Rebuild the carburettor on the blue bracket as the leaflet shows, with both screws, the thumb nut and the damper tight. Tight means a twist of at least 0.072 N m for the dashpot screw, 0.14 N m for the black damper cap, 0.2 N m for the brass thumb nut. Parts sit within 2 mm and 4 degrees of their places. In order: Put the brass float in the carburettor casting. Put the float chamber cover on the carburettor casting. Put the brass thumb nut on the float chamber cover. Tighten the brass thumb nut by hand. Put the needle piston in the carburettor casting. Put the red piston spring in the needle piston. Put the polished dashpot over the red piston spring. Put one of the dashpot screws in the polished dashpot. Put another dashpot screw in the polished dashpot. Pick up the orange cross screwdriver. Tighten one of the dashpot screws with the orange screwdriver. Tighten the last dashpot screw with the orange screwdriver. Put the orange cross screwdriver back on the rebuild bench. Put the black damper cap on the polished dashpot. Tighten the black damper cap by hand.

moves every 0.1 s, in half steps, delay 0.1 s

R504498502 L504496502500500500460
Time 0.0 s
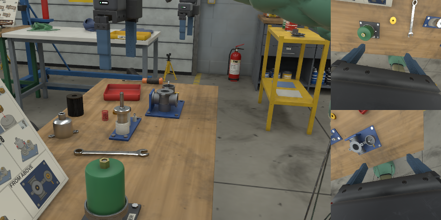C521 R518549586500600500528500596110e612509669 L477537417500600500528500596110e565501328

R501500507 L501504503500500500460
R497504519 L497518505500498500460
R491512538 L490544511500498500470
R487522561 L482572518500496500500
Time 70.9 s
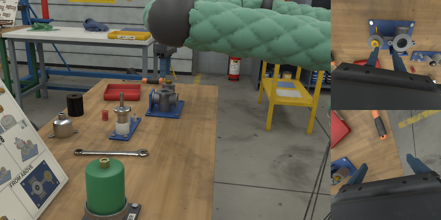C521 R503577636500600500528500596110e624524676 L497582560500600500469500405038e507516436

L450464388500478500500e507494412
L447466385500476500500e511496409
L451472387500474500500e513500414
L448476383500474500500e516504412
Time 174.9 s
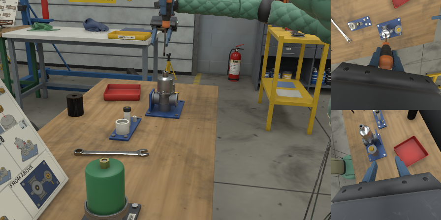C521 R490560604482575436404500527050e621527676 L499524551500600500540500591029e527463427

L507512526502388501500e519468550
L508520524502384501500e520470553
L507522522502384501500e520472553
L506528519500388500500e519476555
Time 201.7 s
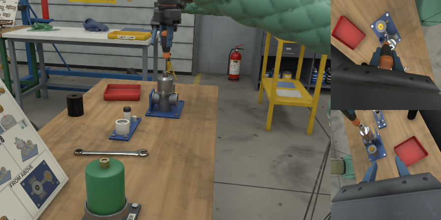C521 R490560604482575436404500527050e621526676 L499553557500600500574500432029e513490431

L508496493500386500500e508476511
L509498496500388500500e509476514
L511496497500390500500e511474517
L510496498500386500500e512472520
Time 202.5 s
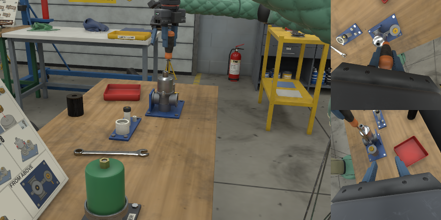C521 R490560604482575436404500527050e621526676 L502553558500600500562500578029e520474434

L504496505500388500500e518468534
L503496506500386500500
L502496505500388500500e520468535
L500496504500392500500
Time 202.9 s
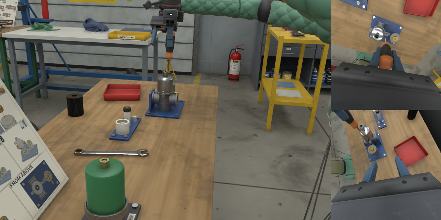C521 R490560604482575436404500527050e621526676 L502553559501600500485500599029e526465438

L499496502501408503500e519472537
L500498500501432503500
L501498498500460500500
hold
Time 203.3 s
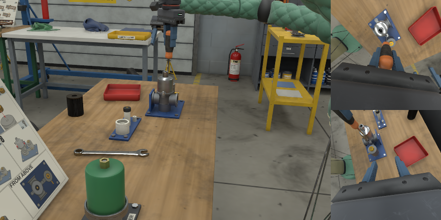C521 R490560604482575436404500527050e621526676 L502553560500600500438500578029e530458442

hold
hold
L504500497502508501500
L504502497502518501500
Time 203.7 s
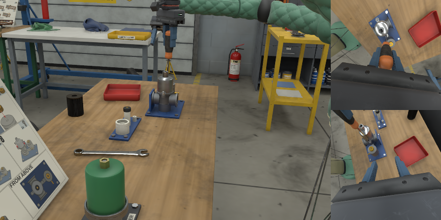C521 R490560604482575436404500527050e621526676 L502554560500600500439500579029e530459442

L505502496500530500500e484526510
L503500495500542500500
L504500493500554500500
L504500493498564499500e473542500
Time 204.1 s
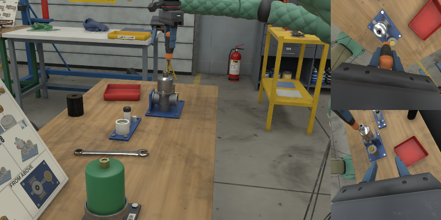C521 R490560604482575436404500527050e621526676 L502554560500600500464500593029e527463439

L503498490498584499500e470548498
L501500489498604499500e467556494
L499500488499616497500e464562491
L497500487498618499500e467562494
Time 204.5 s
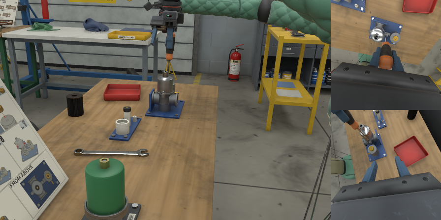C521 R490560604482575436404500527050e621526676 L502554558500600500533500594029e522471435

L497500489500616500500e469560495
L496500491498616499500e473558500
L495500493498616499500e475556505
L494500495498616499500e477554506
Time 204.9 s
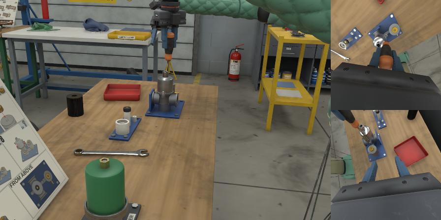C521 R490560604482575436404500527050e621526676 L501554557500600500588500547029e518478432

L493500496500618500500e477554510
L495500497500614500500e479550510
L494500499500612500500
L495500502499612502500e483546516
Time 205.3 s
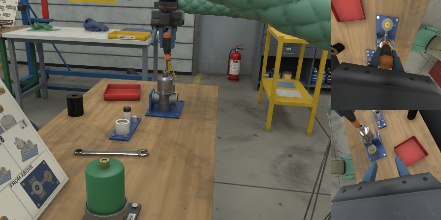C521 R490560604482575436404500527050e621526676 L499554557500600500590500456029e514489431

L496500503500612500500
L496500503500610500500e486540518
L498500504500612500500
L499500506500616500500e489538521
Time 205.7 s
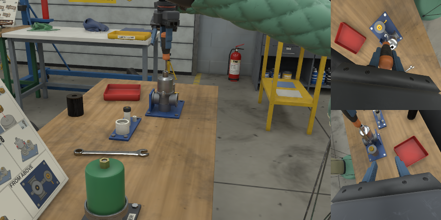C521 R490560604482575436404500527050e621526676 L498554558500600500530500405029e511496432

L502500505500618500500
L503500506500616500500e490536520
L506500505500618500500
L507500504500614500500e492532520
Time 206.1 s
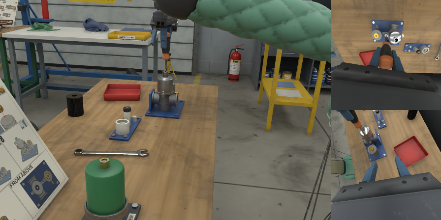C521 R490560604482575436404500527050e621526676 L498555560500600500449500414029e510502433

L508500502500602500500e493530519
L506500501500578500500e494524515
L504500500500546500500
hold
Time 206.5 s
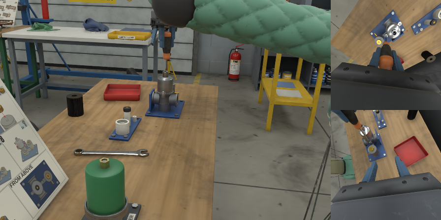C521 R490560604482575436404500527050e621526676 L499555561500600500410500457029e509505434

hold
L504494497
L504488497499496502500
L501486498499474502500
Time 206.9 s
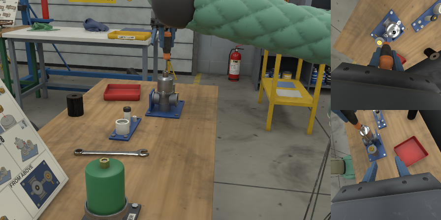C521 R490560604482575436404500527050e621526676 L499554561500600500409500458029e509505434

L499490497500448500500e502492514
L499494493500418500500e503488508
L498496490500398500500
L498496490500390500500e503486506
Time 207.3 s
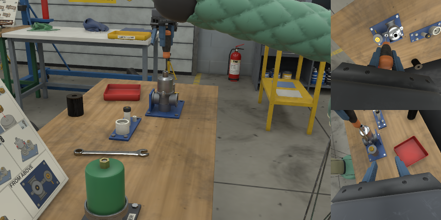C521 R490560604482575436404500527050e621526676 L498553560500600500445500416029e510501434

L498496490500388500500e506480505
L499496488499384502500e506478505
L502498488499386502500e505482507
L504494488500386500500e506480505
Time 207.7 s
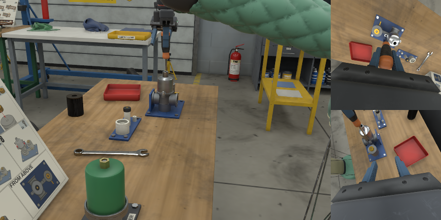C521 R490560604482575436404500527050e621526676 L498553558500600499525499403029e512495432

L505496491502386501500e506480505
L506494492502384501500e507478508
L509496491500386500500e508478511
L510496494500384500500e510476512
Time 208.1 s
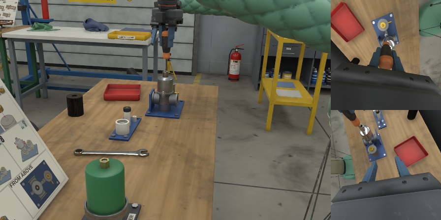C521 R490560604482575436404500527050e621526676 L499553557500600500583500444029e513490431

L511498497500386500500e510474516
L511496497500388500500e511472517
L510496498500390500500e510474519
L507496499500404500500e510478521
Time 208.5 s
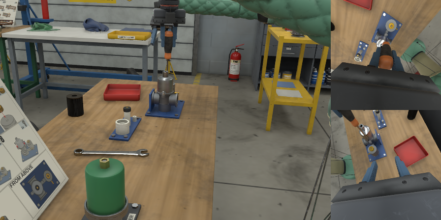C521 R490560604482575436404500527050e621526676 L501553557500600499594500534029e517480432

L506498501500430500500
L504498497502462501500
L502498496
hold
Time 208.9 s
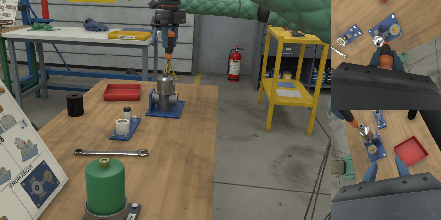C521 R490560604482575436404500527050e621526676 L501554557500600500578500562029e519477432

L502496496500500500500
hold
L501500498500508500500
L502502496500518500500
L500502496500530500500
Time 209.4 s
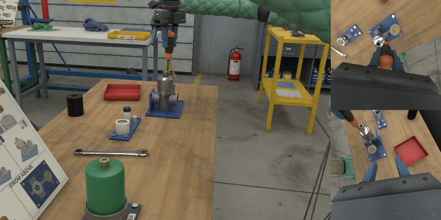C521 R490560604482575436404500527050e621526676 L501554557500600500579500561029e519477433

L498502495500540500500e488524510
L498502495500550500500
L498498495499562502500
L496498495497580501500e485538512
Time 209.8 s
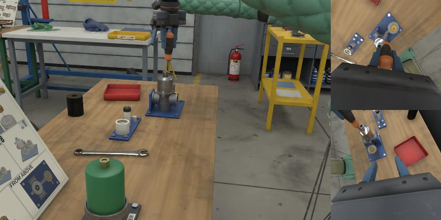C521 R490560604482575436404500527050e621526676 L501555557500600501595500532029e516482431

L493500496497600501500e484542514
L492498498497608501500e483544516
L492500498500610500500e482546513
L493500501500610500500e483544516
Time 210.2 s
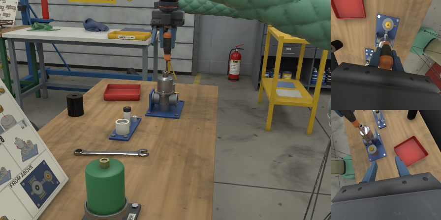C521 R490560604482575436404500527050e621526676 L499555557500600500592500461029e514489431

L496500503499610502500
L497500505499610502500e486542518
L497500505500610500500
L499500506500608500500e488540519
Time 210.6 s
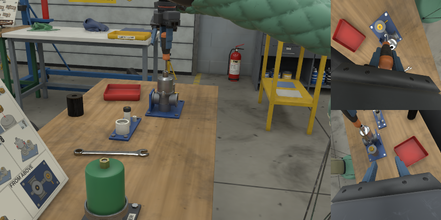C521 R490560604482575436404500527050e621526676 L498555558500600500536500407029e511496432

L502500505500608500500e490534520
L504500505500612500500
L506500505500610500500e491534522
L507500504500610500500e492532520
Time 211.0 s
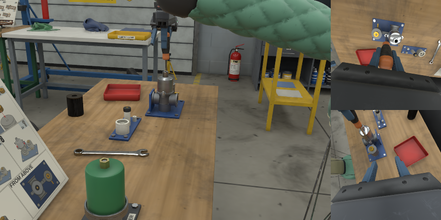C521 R490560604482575436404500527050e621526676 L498555560500600500458500409029e510502434

L507500504500604500500e493530519
L502496496500486500500e498506512
hold
hold
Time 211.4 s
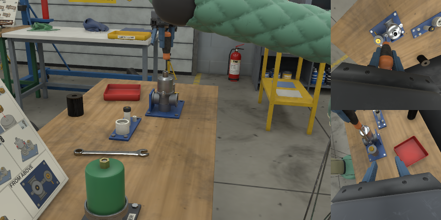C521 R490560604482575436404500527050e621526676 L498555560500600500433500426029e509502434

hold
hold
L501484498
L502468496
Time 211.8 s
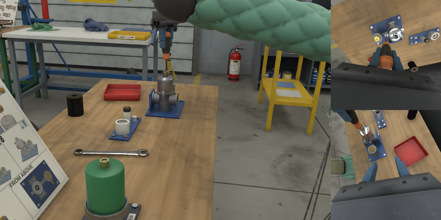C521 R490560604482575436404500527050e621526676 L498555560500600500438500422029e510502434

L502442496
L504428497500498500500e508476515
L503432499503492499500e508476515
L500446504505482498500e505484516
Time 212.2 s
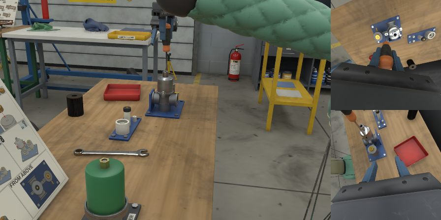C521 R490560604482575436404500527050e622526676 L498545560500600500438500421029e511498434

L494470517509458496500e500498518
L487488529511434492500e497508523
L486506536514414487500e495516522
L487514538518400482500e494520515
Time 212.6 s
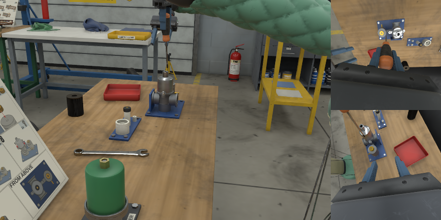C521 R490560604482575436404500527050e621526676 L496538565503600507471508405029e512495436

L487518538518394478500e494524512
L490518533516394474500e493522514
L491520531512394468500e493524510
L491518531512396463500e493524510
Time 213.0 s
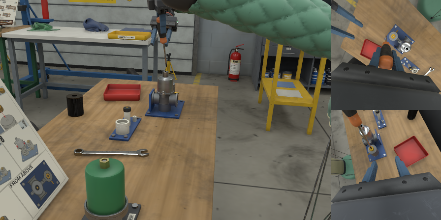C521 R490560604482575436404500527050e621526676 L494543573508597521537516409029e511497436

L490520528509398460500e494526508
L490520528509398457500e494524508
L492518528506402454500e494524508
L493520526506404449500e493526510
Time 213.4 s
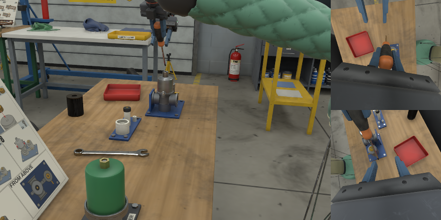C521 R490560604482575436404500527050e621526676 L491548580514591538595498469029e510499435

L492522528504404444500e493528510
L491522527503408441500e493528514
L492526528502408436500e493528514
L492528525500414435500e493530514
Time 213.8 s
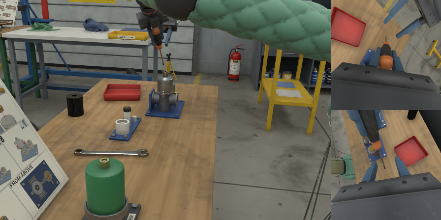C521 R490560604482575436404500527050e621526676 L489553587520583552584458534029e510502435

L493530523499422436500e493532514
R503498495 L494530520500434444500e493534514
R500508487 L498524512500454457500e494532512
R496520478 L500516504499472472500
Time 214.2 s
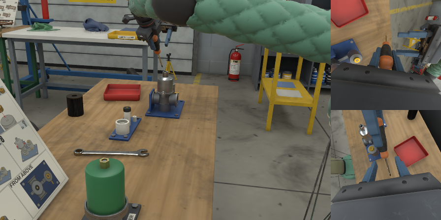C521 R490561603482575436404500527050e621527676 L487560592523574563532433567029e509505435

R491532469 L501506498500486487500
R493534465
R495528470
R498518479
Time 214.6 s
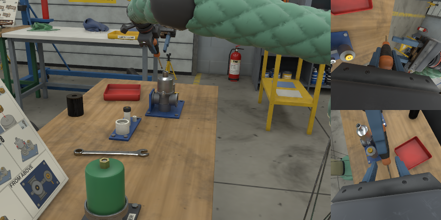C521 R489568598482575436404500527050e618529674 L487562592524572565519431569029e509506434

R499506488 L503496499
hold
hold
hold
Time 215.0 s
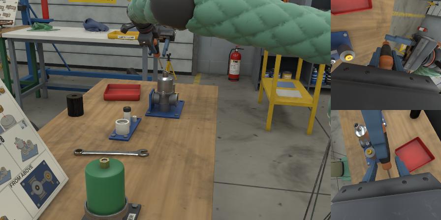C521 R488570596482575436404500527050e617529674 L487562592524572565520431569029e509506435

R502498496500500500460
R502498496500500500460
R501496498500500500460
hold
R502496496500500500471
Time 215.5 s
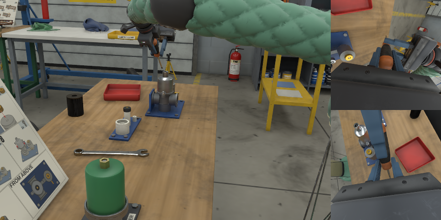C521 R488570596482575436404500527026e617529674 L487562592524572565520431569029e509506435

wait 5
L501496498500500500521
hold
hold
hold
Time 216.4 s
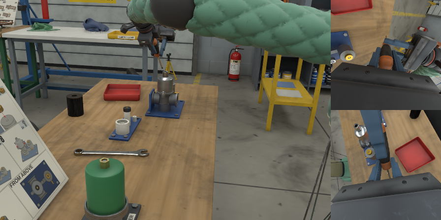C521 R488570596483575436404501527026e617530674 L487562592525572565520431569050e509506435

hold
hold
L501492494
L499486488
L494474477
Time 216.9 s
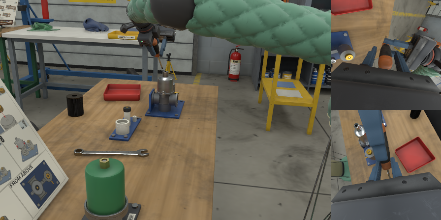C521 R488570596483575436404501527026e617530674 L487561592524572565520431569050e509506434

L492462464
L486452457e502496479
L485452454e502496479
R499500506504496502500 L488458462e501500485
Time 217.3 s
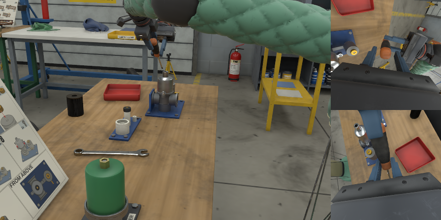C521 R488570596483575436404501527026e617530674 L484553584524572565520431569050e510503427

R495508518508492506500 L491468470e499504493
R489522535517480515500 L497480485e498508504
R482538556528462524500 Le497512510
R478548569537448528500 L502496496
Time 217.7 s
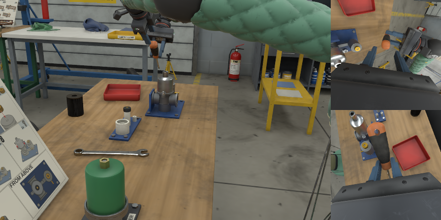C521 R486575603484580442401488511026e616531673 L483549580524572565520431569050e510501424

R475552575543436531500
R475552575545428530500
R478550574547424527500e450504474
R478550574546420524500e453500473
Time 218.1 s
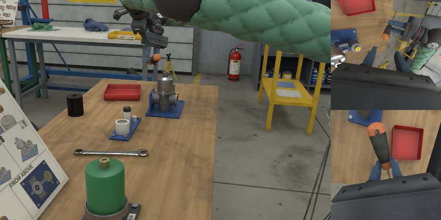C521 R480587619490592463414473457026e610532670 L483549580525572565520431569050e510501424

R478550572544418518500
R478558572544418511500
R476558573542418506500
R481564567535426502500
